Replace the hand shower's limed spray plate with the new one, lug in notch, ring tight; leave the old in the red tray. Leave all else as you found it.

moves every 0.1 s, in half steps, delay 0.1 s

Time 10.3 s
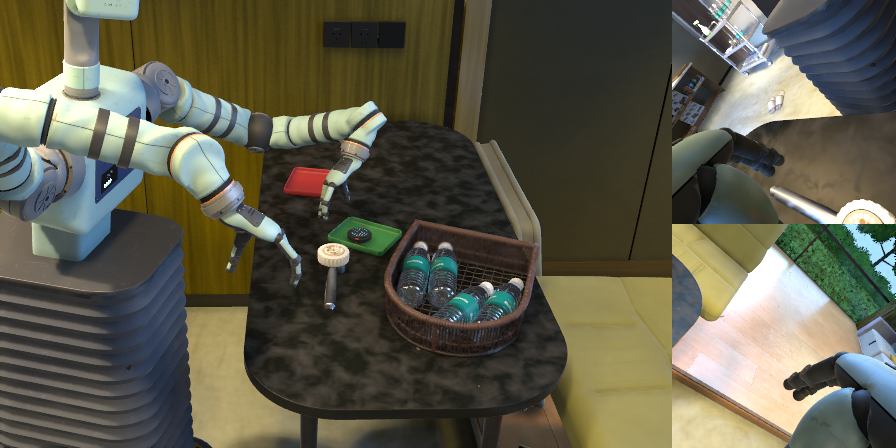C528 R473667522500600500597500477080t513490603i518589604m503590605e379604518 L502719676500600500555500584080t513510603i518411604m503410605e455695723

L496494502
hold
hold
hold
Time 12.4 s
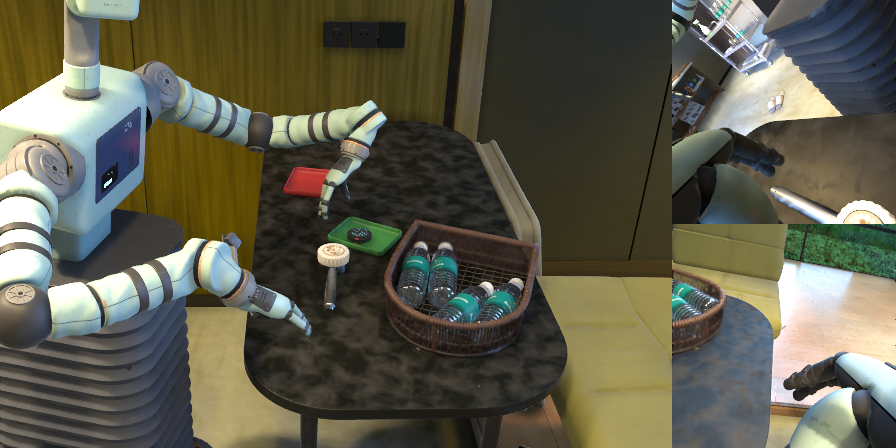C528 R479714569509584553596508472080t513490603i518589604m503590605e400677503 L502718676500600500555500584080t513510603i518411604m503410605e455695724

R493486656506472488500e591520550
R486486618504478490500e567510541
R487488574502486494500e543504529
R491492534500492496500e522500514
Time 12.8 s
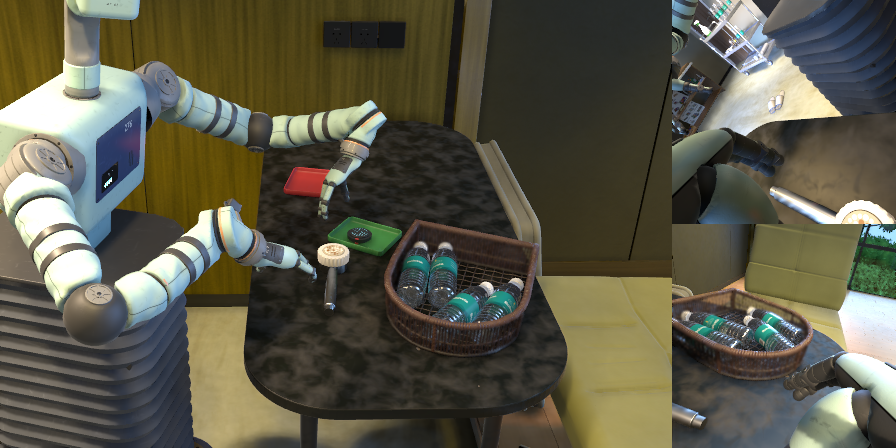C528 R478712598505582557599501490080t513490603i518589604m503590605e414679511 L502718676500600500555500584080t513510603i518411604m503410605e455695724

R494496508
R496496498502500500500
hold
hold
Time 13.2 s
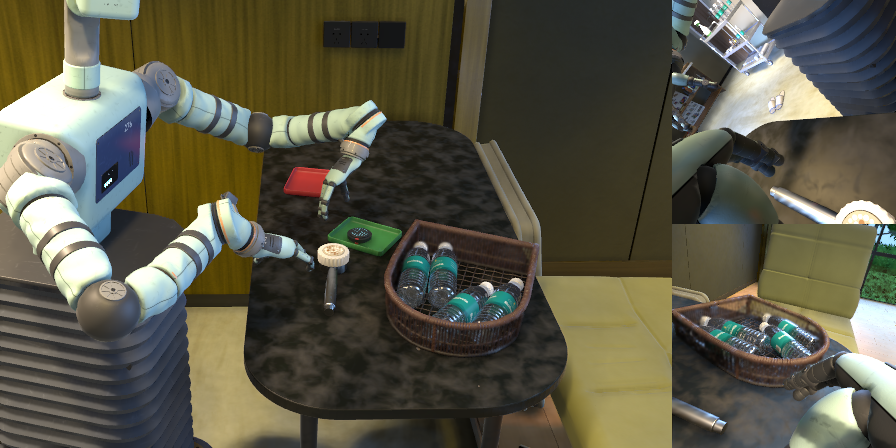C528 R477711603504582557600500493080t513490603i518589604m503590605e416679513 L502718676500600500555500584080t513510603i518411604m503410605e455695724

hold
hold
R496496498
hold
hold
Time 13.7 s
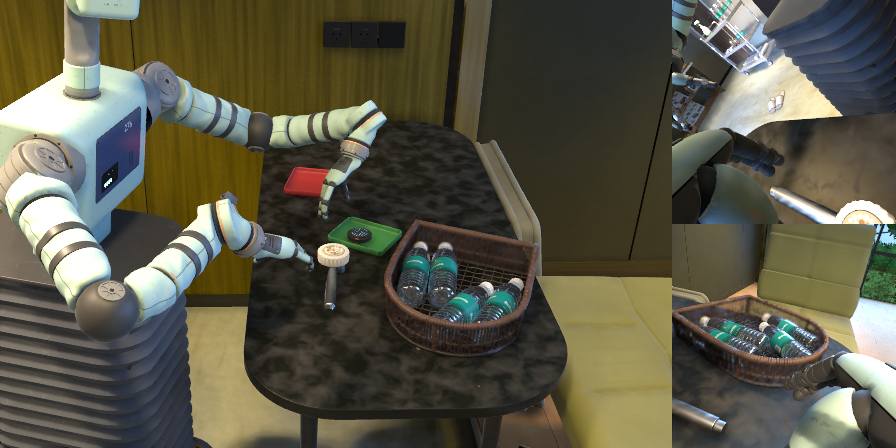C528 R476711602504582557600500493080t513490603i518589604m503590605e416679513 L502718676500600500555500584080t513510603i518411604m503410605e455695724

hold
R504506508t500505501i500495501m500495500 L498502500500504498500t500498501i500502501m500501500
R514516518t500510501i500490501m500489500 L498510500500508498500t500489503i500507502m500504501
R525532530t500511501i500488501m500488500 L498524500500516500500t500496501i500502501m500502500e506496494
R535548543500498500500t500512500i500489500m500488500 L498536500500522500500t500501500i500499500e508494492
